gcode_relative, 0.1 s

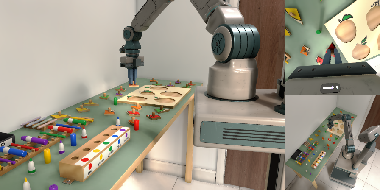R 466 -385 119, 0 0 -100, -60 -80 0, 11. Base. Camera 175 872 369, 18 -95 -24, -98 -19 1

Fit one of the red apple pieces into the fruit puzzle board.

G91 G1 X-4.0 Y-26.0 Z-5.2 A-0.1 B-0.4 C-0.9 S0.0
